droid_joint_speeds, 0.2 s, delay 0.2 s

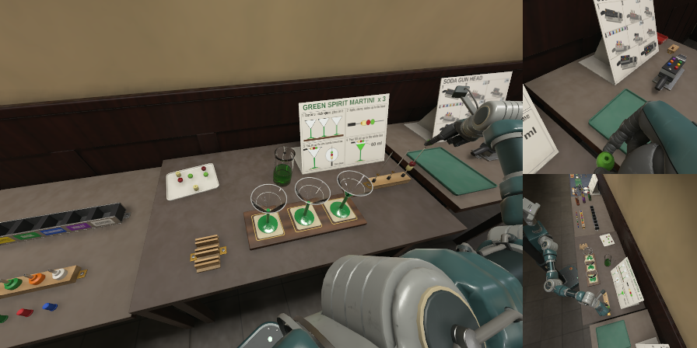R joints 118 120 -91 67 60 -63 49, 169 -856 1030, 42 -4 -90, -10 -100 -1, 6, tips 16 32 124, 15 62 125, 7 45 62, -10 43 56, -22 42 51. Torso joints 696. Base. Head -38 46. Camera 113 -57 1419, 55 -42 -72, -61 -79 0

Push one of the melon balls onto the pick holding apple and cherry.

[0.02, -0.01, -0.08, -0.06, 0.02, 0.07, -0.02, 1.00, 0.000, 0.000, 0.000, 0.000, 0.000, 0.000, 0.000, 0.000, 0.000, 0.000, 0.000, 0.000, 0.000, 0.000, 0.000, 0.000, 0.000, 0.000, 0.00, 0.00, 0.00]
